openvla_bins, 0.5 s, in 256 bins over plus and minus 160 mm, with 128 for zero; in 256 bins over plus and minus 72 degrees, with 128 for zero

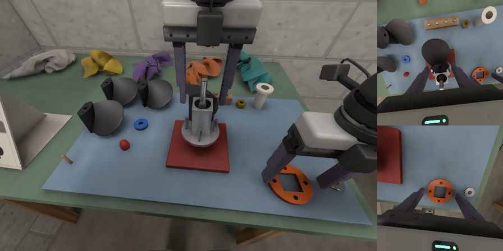R 223 111 321, 0 67 74, 99 8 -7, 104. L 30 -61 330, 0 65 76, 100 7 -6, 72. Base. Head 0 48. Camera 355, 0 -67 -74

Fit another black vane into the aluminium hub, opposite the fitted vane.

128 128 128 128 128 128 207 102 98 116 127 116 115 144 128 128 128 128 128
